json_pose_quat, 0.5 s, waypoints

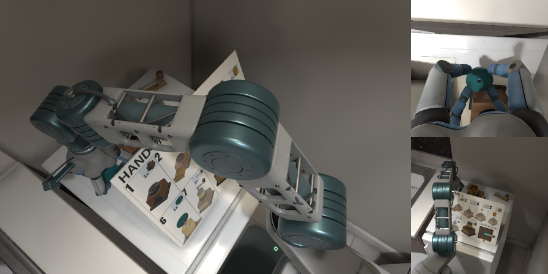R 656 97 88, 5 1 -100, 73 -68 3, 54, tips 0 -36 157, 37 0 157, 0 37 157, -37 0 157. Base. Camera 335 161 696, 25 -42 -87, -82 -57 5
{"arm": {"position": [0.656, 0.097, 0.088], "rotation": [0.007, 0.916, 0.400, 0.023], "gripper": 0.054, "thumb": [0.000, -0.036, 0.157], "index": [0.037, 0.000, 0.157], "middle": [0.000, 0.037, 0.157], "ring": [-0.037, 0.000, 0.157]}, "base": [0.000, 0.000, 0.000]}

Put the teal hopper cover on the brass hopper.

{"arm": {"position": [0.676, 0.060, 0.193], "rotation": [0.010, 0.926, 0.377, 0.027], "gripper": 0.039, "thumb": [0.000, -0.031, 0.155], "index": [0.030, 0.000, 0.155], "middle": [0.000, 0.028, 0.155], "ring": [-0.030, 0.000, 0.154]}}
